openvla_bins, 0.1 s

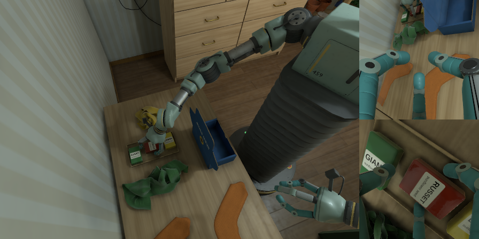R -150 134 986, -39 59 70, 87 -1 49, 75, tips 0 -45 147, 39 23 146, -39 23 147. L 312 219 596, -71 -10 70, 62 -55 56, 30, tips 0 23 147, 20 -12 147, -20 -11 146. Base. Camera 935, -1 -53 -85

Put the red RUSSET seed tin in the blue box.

128 128 128 128 128 128 92 128 128 128 128 128 128 128 128 128 128 128 128 128 128 128 55 128 128 128 128 128 128 128 128 128 128 128 128
